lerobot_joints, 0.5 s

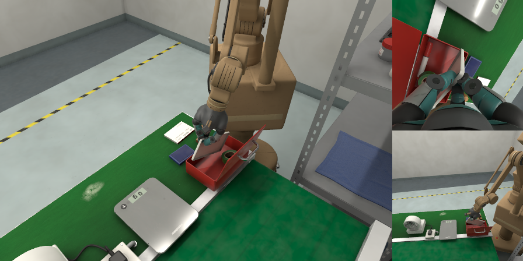R joints -71 33 143 -13 78 123, 252 503 151, 27 13 -95, 63 -77 8, 0, tips 0 -13 119, 7 4 119, -8 5 119. Torso joints 86. Camera 322 1138 783, -5 -73 -68, -100 7 0
{"j1.pos": -71.1, "j2.pos": 33.1, "j3.pos": 142.8, "j4.pos": -12.9, "j5.pos": 78.0, "j6.pos": 122.6, "grip.pos": 0, "thumb_x.pos": 0.0, "thumb_y.pos": -13.3, "thumb_z.pos": 119.4, "index_x.pos": 7.3, "index_y.pos": 4.2, "index_z.pos": 118.6, "middle_x.pos": -8.0, "middle_y.pos": 4.6, "middle_z.pos": 119.0, "t1.pos": 86.0}

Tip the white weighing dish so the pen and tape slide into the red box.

{"j1.pos": -69.1, "j2.pos": 32.0, "j3.pos": 141.8, "j4.pos": -9.1, "j5.pos": 76.7, "j6.pos": 118.9, "grip.pos": 0, "thumb_x.pos": -0.5, "thumb_y.pos": 7.6, "thumb_z.pos": 101.9, "index_x.pos": -8.1, "index_y.pos": -0.3, "index_z.pos": 106.6, "middle_x.pos": 10.0, "middle_y.pos": -2.9, "middle_z.pos": 103.5, "t1.pos": 86.0}
